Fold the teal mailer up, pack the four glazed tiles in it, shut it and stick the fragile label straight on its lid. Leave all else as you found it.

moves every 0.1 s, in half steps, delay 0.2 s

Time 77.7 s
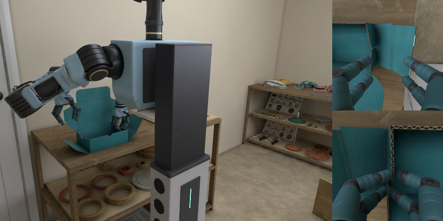C516 R439627584494600504428499431000t517501622i519513629m481506631r481494630e519568584 L386598536507600506426509433050t518533631i519467631m481467631r481533631e383555457

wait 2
L500500498
L494512492498500501500
L484528482497500503500
L467544467497502503500
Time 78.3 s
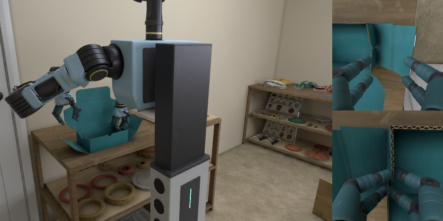C516 R439627584494600504428499431000t517501622i519513629m481506631r481494630e519568584 L387598536507600506426509433050t518533631i519467631m481467631r481533631e383555457

L451552454500502502500
L436546440506502493500
L428532432514500485500
L422526428520500478500
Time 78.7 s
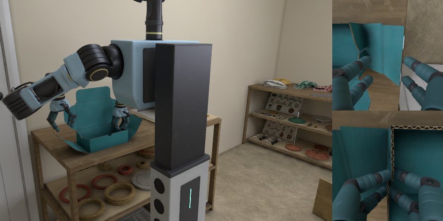C516 R439627584494600504428499431000t517501622i519513629m481506631r481494630e519568584 L380606531506600505425508434050t518533631i519467631m481467631r481533631e383555453

L426528431524500475500
L443542447527500472500
L463560467530498470500
L488574489527498472500
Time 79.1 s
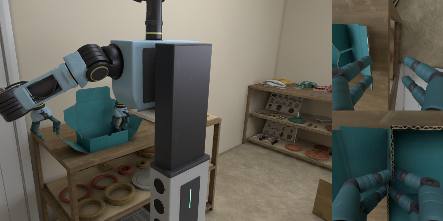C516 R439627584494600504428499431000t517501622i519513629m481506631r481494630e519568584 L367611519519597517427525436050t518533631i519467631m481467631r481533631e383552440

L509578506524498475500
L528562521522500476500
L540540532522500476500
L546506540519500480500
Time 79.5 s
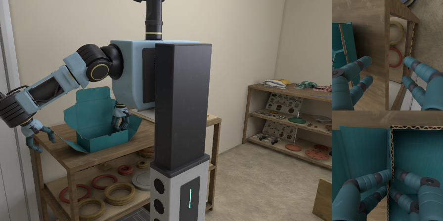C516 R439627584494600504428499431000t517501622i519513629m481506631r481494630e519568584 L365623518536588532434548442050t518533631i519467631m481467631r481533631e386556437

L551482543517500481500
L555464546514500485500e503506507
L558458549513500487500e501504506
L560454551
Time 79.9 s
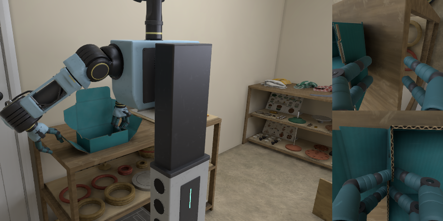C516 R439627584494600504428499431000t517501622i519513629m481506631r481494630e519568584 L373625524546579541441562448050t518533631i519467631m481467631r481533631e389561440

L561456554505500495500
L563460556
L565470556500500500500
L564480552494500507500
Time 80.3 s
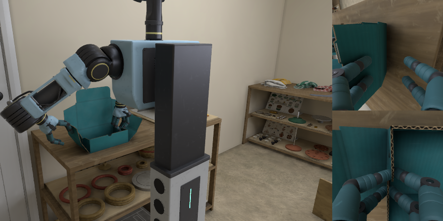C516 R439627584495600504428499431000t517501622i519513629m481506631r481494630e519568584 L384617534550574545444567451050t518533631i519467631m481467631r481533631e389561441

L558490549487500513500
L551500543478500522500
L545508537475500529500
L540514532471500534500
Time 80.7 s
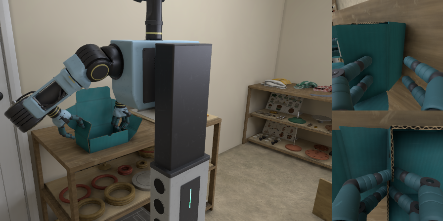C516 R439627584495600504428499431000t517501622i519513629m481506631r481494630e519568584 L394614543546579541441562447050t518533631i519467631m481467631r481533631e389563445

L532518528471500536500
L527522523469500536500m500498501
L521526517469500536500i500498501
L516528512469500536500
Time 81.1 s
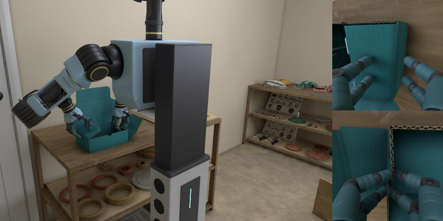C516 R439627584494600505428499431000t517501622i519513629m481506631r481494630e519568584 L400617548529592527431540439049t518533631i519468631m481468631r481533631e388563455

L512534509469500536500
L509542506472500530500m500499500
Rt501520482i500469482m500463473r500536473 L505550503478500526500
L502538500486500517500
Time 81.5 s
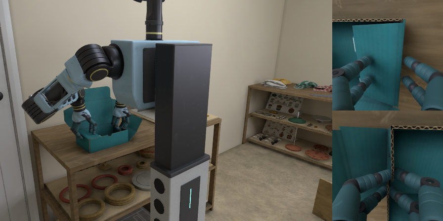C516 R439627584494600504428499431000t517501622i519513629m481506631r481494630e519568584 L402621550512599511426516434050t518533631i519467631m481467632r481533631e390564467

hold
L501508496i500500499
hold
hold
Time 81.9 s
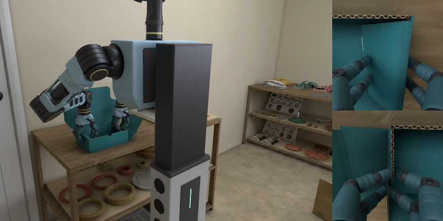C516 R439627584494600504428499431000t518501622i519513629m481506631r481494630e519568584 L402628550500600501425501434050t518533631i519466632m481466631r481533631e393565474

L499508498497500503500t500495500r500495500
L499514496494500507500
L497520495492500508500t500495500
L497522495492500508500t500495500r500495501
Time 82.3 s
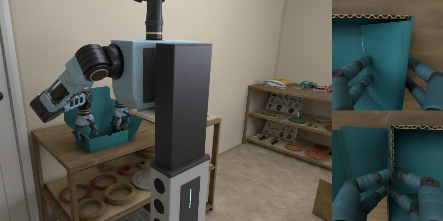C516 R439627584494600504428499431000t518501622i519513629m481506631r481494631e519568584 L402629550499600500425499434048t518531631i519466630m481466631r481531631e393565474

L496522493492500506500t500495500
L496518493495500505500t500495500r500495500
L494512492500500502500t500498500r500494500
L494508492505500497500t500501500r500494500
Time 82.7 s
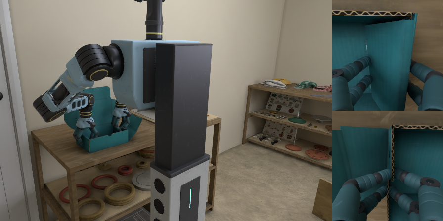C516 R439627584494600504428499431000t518501622i519513629m481506631r481494631e519568584 L401632549495600496425494434043t518526631i519466630m481466631r481527631e395565476

L492504492511500490500r500494500
L492502492516500483500i500500501r500494500
L492502490519500480500r500494500
L492500492519500480500r500497500
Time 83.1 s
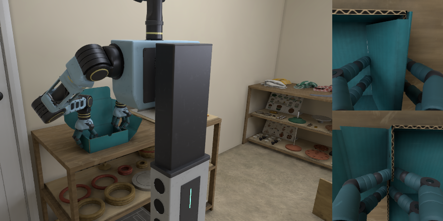C516 R439627584494600504428499431000t518501622i519513629m481506631r481494631e519568584 L400634548498600499425497434043t518525631i519466631m481465631r481520631e394566475

L492500492514500483500t500487496i500520496m500520496r500483493
L494498492511500488500t500475490i500539487m500538487r500468481
L496500493503500497500t500469484i500549476m500549476r500459469
L499500498494500507500t500480489i500539479m500539479r500463472
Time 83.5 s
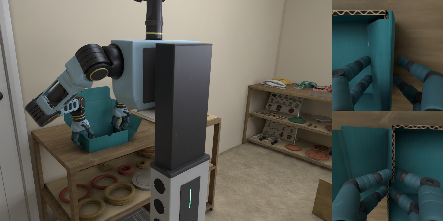C516 R439627584494600504428499431000t518501622i519513629m481506631r481494631e519568584 L399634547509599508426512434032t518519630i519471631m481471631r481514630e392566468

L502502500486500517500t500487493i500527485m500527485r500468475
L505504503480500522500t500484493i500529483m500529483r500464473
L507506504478502526500
L507508504478502526500
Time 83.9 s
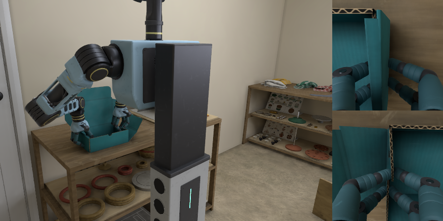C516 R439627584494600504428499431000t518501622i519513629m481506631r481494631e519568584 L398635547504600505426506433003t518506624i519487626m481487626r481506626e392566468

L505508503480502522500t500483491r500464471
L506510501483500519500
hold
Lt500482489i500528483r500463469
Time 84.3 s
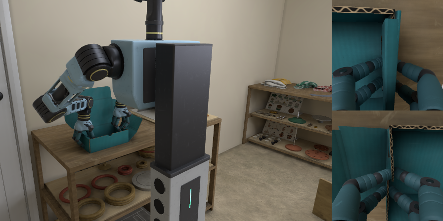C516 R439627584494600505428499431000t518501622i519513629m481506631r481494631e519568584 L398635547492599494426490434003t518506626i519487627m481487627r481506628e395566476

hold
hold
L500500500500500500500
Li500527484m500528484r500463468
hold
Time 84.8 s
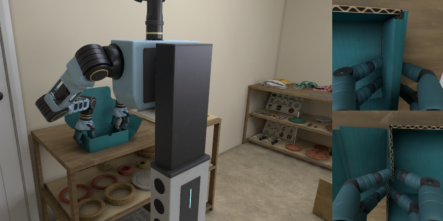C516 R440627584494600505428499431000t518501622i519513629m481506631r481494631e519568584 L398635547487599490427484434003t518507626i519488626m481487627r481506629e396566478

hold
L500500498500500500500
hold
hold
hold
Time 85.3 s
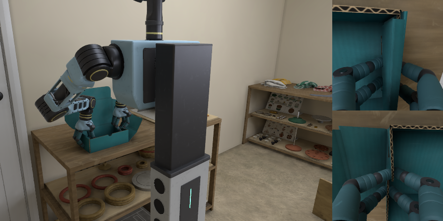C516 R440627584494600504428499431000t518501622i519513629m481506631r481494631e519568584 L398635547488599490427484434003t518507626i519488627m481487627r481506629e396566478

L500500498500500500500
Rm500464473r500536473
Rm500465473r500535473 Lt500481488i500527485r500463467
Rr500536472
Lt500484491i500523488m500523488r500468475
Ri500469483 Lt500494497i500509496m500509496r500486492
Rm500464473 Lt500501500i500499500m500499500r500501500
Lt500503500i500497500m500497500r500503500
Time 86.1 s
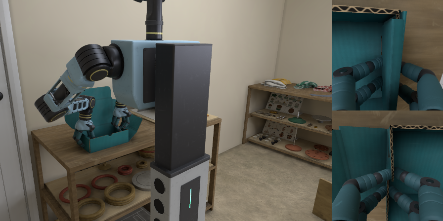C516 R440627584494600504428499431000t518501622i519513629m481506631r481494631e519568584 L398635547488599490427485433003t518507626i519487627m481487627r481505629e396566478

Lt500505500i500496500m500496500r500505500
Lt500512502i500490502m500490502r500516501
Lt500513503i500487503m500487503r500516501
Lt500510503i500491503m500491503r500512501
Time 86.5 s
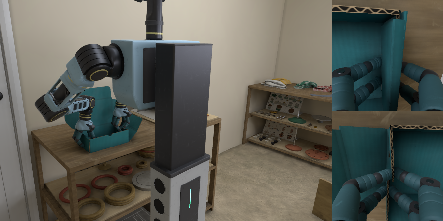C516 R440627584494600504428499431000t518501622i519513629m481506631r481494631e519568584 L398635547488599490427484433011t518511627i519483627m481483627r481510629e396566478

Lt500506502i500498502m500498502r500506501
L502496499503502495500t500503502m500502501
L502490499511502488500i500502501
L500472498516502483500
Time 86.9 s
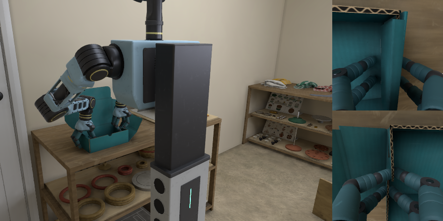C516 R440627584494600504428499431000t518501622i519513629m481506631r481494631e519568584 L398635547488599490427484433033t518523630i519474630m481474630r481523630e396566478

L497452497519500482500
L497456495514500485500
L499474496506500491500
hold
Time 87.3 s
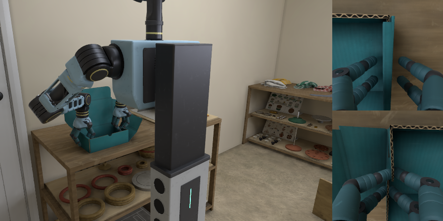C516 R440627584494600504428499431000t518501622i519513629m481506631r481494631e519568584 L398630547497600499426497433032t518524631i519476631m481476631r481524631e393565473

L502498500
hold
Lt500495500i500505500m500504500r500496500
L499510498508500492500
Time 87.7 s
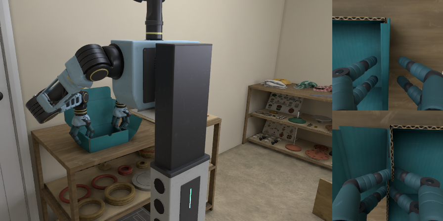C516 R440627584494600504428499431000t518501622i519513629m481506631r481494631e519568584 L398628547500600500425500433032t518524631i519476631m481476631r481524631e392564470

L499520498514500485500t500494500i500505500r500495500
L499524498513500487500t500494500i500505500m500504500r500495500
L501522496505500495500t500494500i500505500m500504500r500496500
L502518499497500505500t500494500i500505500r500496500
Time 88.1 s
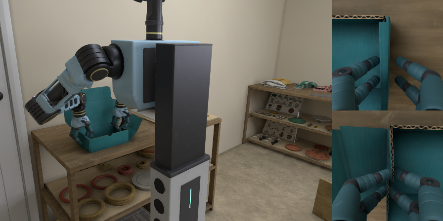C516 R440627584494600504428499431000t518501622i519513629m481506631r481494631e519568584 L398630547505600505426507434022t518519631i519480631m481479631r481520631e392565469

L504516501489500512500t500494500i500505500m500504501r500496500
L503514503486500517500t500494500i500505500m500504501r500496500
L502512500483500519500t500494500i500502500m500504500r500496500
L502512500483500521500t500496500i500499500m500505500r500496500
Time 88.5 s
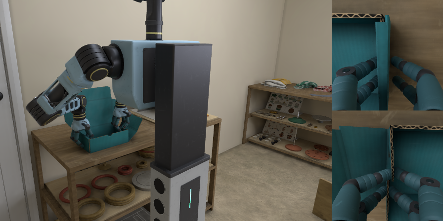C516 R439627584494600504428499431000t518501622i519513629m481506631r481494631e519568584 L398633547503600503425504433010t518511631i519485631m481483631r481515631e393566469

L504514501483500519500t500500499i500499500m500506500r500496501
L504512501486500515500m500501500r500496500
L502508500489500512500r500495500
L500508498494500509500i500501499m500502499r500499499
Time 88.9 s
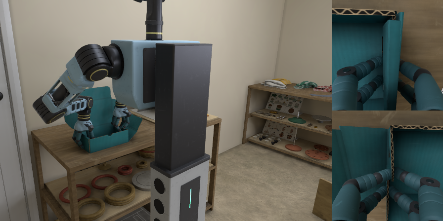C516 R439627584494600504428499431000t518501622i519513629m481506631r481494631e519568584 L398635547492599493426489434008t518510632i519485631m481487632r481511631e395566475

Lt500488495i500517493m500518492r500484492
Lt500477488i500532482m500533481r500468479
Lt500469479i500540470m500542467r500458465
Lt500470480i500538471m500541468r500459466
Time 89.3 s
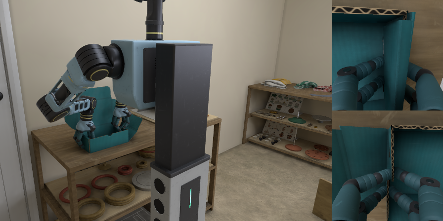C516 R440627584494600504428499431000t518501622i519513629m481506631r481494631e519568584 L399636547487599489426483435004t518509631i519489630m481489630r481510631e396566479

L500500498500500500500
Li500537472
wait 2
Lt500474483i500535476m500537473r500462471
Lt500487494i500517492m500519491r500481490
Lt500501500i500499500m500499500r500501500
Lt500503500i500497500m500497500r500503500
Lt500504500i500496500m500496500r500504500
Lt500514500i500486501m500486501r500514500
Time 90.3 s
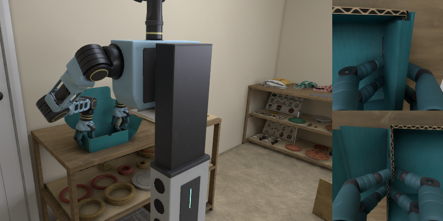C516 R439627584494600504428499431000t518501622i519513629m481506631r481494631e519568584 L399636547487599490426483435004t518509631i519489630m481489630r481509631e396566478

Lt500514500i500483501m500484501r500514500
Lt500510500i500481501m500482501r500511500
Li500483501m500484501r500504500
Li500485501m500486501r500501500
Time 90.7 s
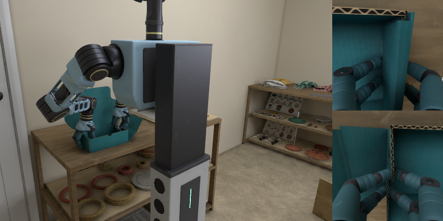C516 R439627584494600504428499431000t518501622i519513629m481506631r481494631e519568584 L398636547487599489426483435023t518521631i519482630m481482630r481520631e396566478

L502504500i500487501m500488501
L502500500503500495500i500488502
L500492498509500488500i500490502
L499474496514500483500m500494501
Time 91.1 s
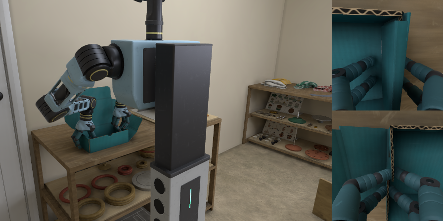C516 R439627584494600505428499431000t518501622i519513629m481506631r481494631e519568584 L398635547487599489426483435036t518525631i519472629m481473630r481524631e396566478

L499452496519500480500i500499501m500503501
L499450496516500483500i500510500m500509500
L499468498i500512500m500509500
Lm500507500
